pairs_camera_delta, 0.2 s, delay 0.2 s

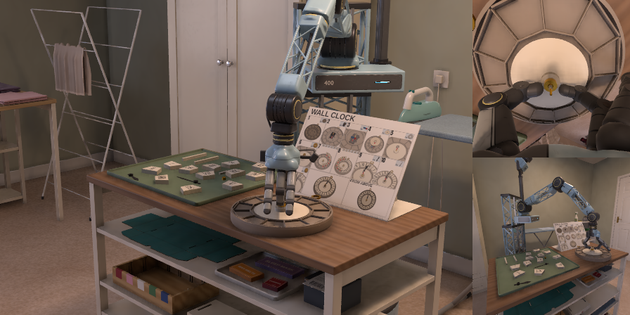R 132 130 2019, -2 97 23, -13 22 -97, 26, tips 0 -26 158, 30 125 157, 0 23 160, -30 125 157. Base. Camera 708, 0 -97 -26

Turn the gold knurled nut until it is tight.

position x=+2 y=+0 z=+0 rotation rx=-0.1 ry=-42.9 rz=-12.3 grip=+1 thumb thumb_x=+0 thumb_y=-1 thumb_z=+0 index index_x=+0 index_y=+0 index_z=+0 middle middle_x=+0 middle_y=+0 middle_z=+0 ring ring_x=+0 ring_y=+0 ring_z=+0 | base forward=+0 left=+0 turn_left=+0.0
